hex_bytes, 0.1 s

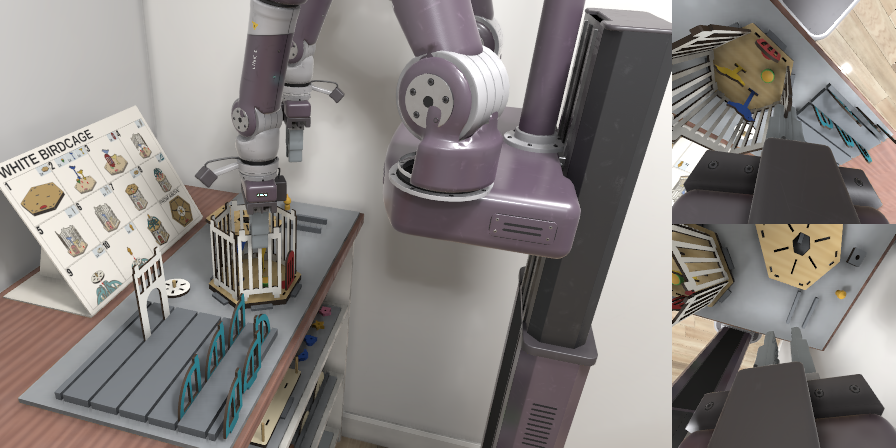R -72 416 1124, -1 100 1, -25 -1 97, 20. L -114 477 852, 0 100 0, 25 0 -97, 3. Base. Camera 625, 2 46 89, 100 -4 0

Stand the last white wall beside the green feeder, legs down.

800800800800800800C8F7FD803837800800800FFF800800800
